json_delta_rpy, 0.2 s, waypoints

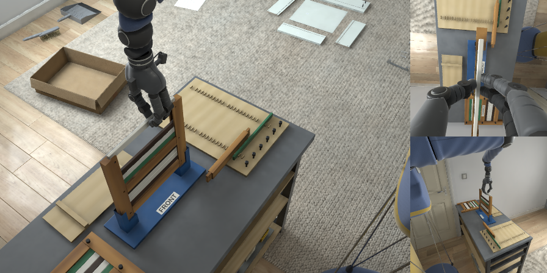R 785 117 365, -4 2 -100, -99 13 4, 3, tips 0 -14 176, 15 11 178, -15 11 178. Base. Camera 262 712 1189, 33 -55 -76, -87 -49 -2

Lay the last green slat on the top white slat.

{"arm": {"position": {"x": -0.4, "y": -1.5, "z": -7.1}, "rotation": {"roll": 0.1, "pitch": -0.1, "yaw": 0.0}, "grip": 0.00, "thumb": {"thumb_x": 0.0, "thumb_y": 22.7, "thumb_z": -11.4}, "index": {"index_x": 0.0, "index_y": -16.6, "index_z": -7.5}, "middle": {"middle_x": 0.0, "middle_y": -18.4, "middle_z": -7.9}}}
